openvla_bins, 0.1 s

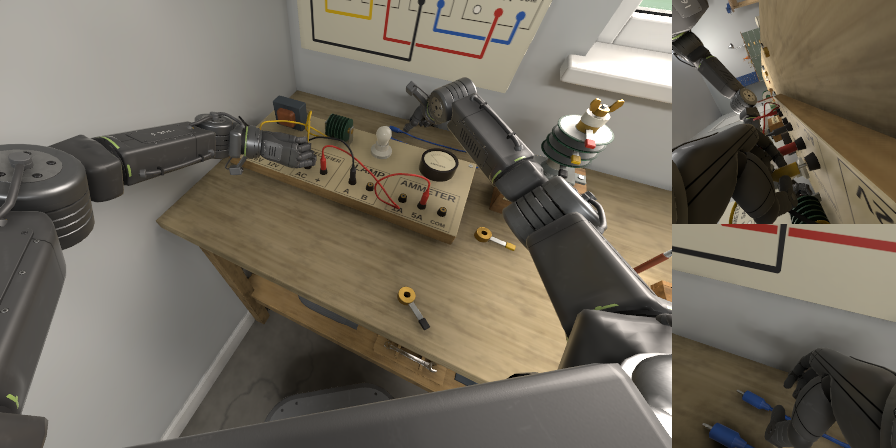R 194 -268 749, -44 31 85, 49 -71 51, 13, tips 14 21 91, 14 58 92, 5 36 62, -8 34 55, -18 33 50. L -56 -161 627, 65 -29 71, -73 -52 45, 1, tips 13 -28 89, 16 -47 91, 5 -38 53, -9 -35 47, -18 -35 42. Base. Camera 483, 0 -59 -81

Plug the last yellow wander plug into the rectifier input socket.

128 128 128 128 128 128 42 128 128 128 128 128 128 128 128 128 128 128 128 128 128 128 128 128 128 128 128 128 0 128 128 128 128 128 128 128 128 128 128 128 128 128 128 128 128 128 128
